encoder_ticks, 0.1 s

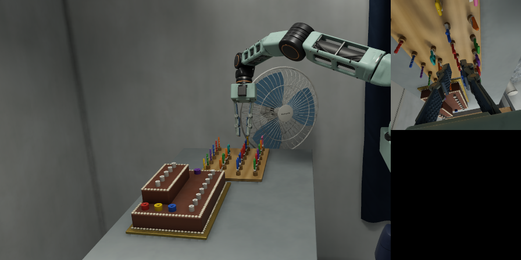R joints 21 67 -42 53 55 95 33, 551 -286 126, -1 45 -89, -100 -1 0, 24. Torso joints 442. Base. Camera 302 1108 539, 29 -92 -27, -96 -28 -8
2288,2806,1567,2647,2672,3128,2419,24,442,0,0,2048

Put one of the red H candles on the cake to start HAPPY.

2285,2803,1566,2652,2672,3125,2417,24,442,0,0,2048
